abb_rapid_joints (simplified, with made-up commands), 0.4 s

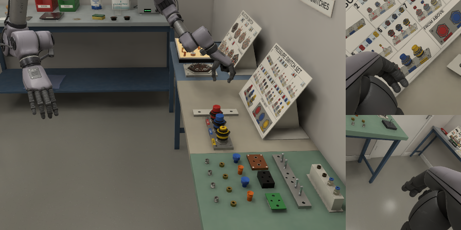R joints -22 12 135 7 -76 9, 350 -300 214, 0 0 -100, 100 0 0, 96, tips 15 -12 123, 26 105 124, 5 106 125, -16 106 122, -40 102 103. L joints -33 39 107 -5 -57 78, 302 512 111, 0 0 -100, -66 -75 0, 51, tips 15 -14 125, 23 -80 125, 5 -80 125, -11 -40 66, -27 -38 59. Torso joints 694. Base. Camera 1472 -542 781, -73 48 -49, 55 84 1
T_ROB_R: MoveAbsJ [-21.6,12.1,135.0,6.6,-76.0,8.7], v10, fine, tool0;
T_ROB_R: g_MoveTo 96.0;
T_ROB_R: Set_thumb [15.0,-12.1,123.0];
T_ROB_R: Set_index [25.9,105.5,124.4];
T_ROB_R: Set_middle [5.0,106.4,125.3];
T_ROB_R: Set_ring [-16.1,106.3,121.7];
T_ROB_R: Set_little [-39.7,102.1,103.2];
T_ROB_L: MoveAbsJ [-33.2,38.6,107.3,-4.9,-56.9,77.8], v10, fine, tool0;
T_ROB_L: g_MoveTo 50.8;
T_ROB_L: Set_thumb [14.9,-13.7,124.7];
T_ROB_L: Set_index [23.4,-79.5,125.3];
T_ROB_L: Set_middle [5.0,-79.6,125.3];
T_ROB_L: Set_ring [-11.3,-39.8,65.5];
T_ROB_L: Set_little [-27.1,-38.0,58.9];
Set_torso [693.6];
Set_base [0.0,0.0,0.0];

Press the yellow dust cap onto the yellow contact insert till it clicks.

T_ROB_R: MoveAbsJ [-21.6,12.0,135.0,6.5,-76.0,8.6], v10, fine, tool0;
T_ROB_R: Set_thumb [15.0,-12.0,123.1];
T_ROB_R: Set_index [25.9,105.4,124.4];
T_ROB_R: Set_middle [5.0,106.3,125.3];
T_ROB_R: Set_ring [-16.1,106.2,121.8];
T_ROB_R: Set_little [-39.7,102.0,103.2];
T_ROB_L: MoveAbsJ [-41.6,52.0,97.5,-0.8,-46.3,96.4], v300, fine, tool0;
T_ROB_L: Set_thumb [14.8,-14.3,124.8];
T_ROB_L: Set_index [23.1,-80.3,125.0];
T_ROB_L: Set_middle [5.0,-79.2,125.4];
T_ROB_L: Set_ring [-11.5,-39.8,65.6];
T_ROB_L: Set_little [-27.4,-38.0,59.0];
Set_base [-0.1,-0.1,0.0];
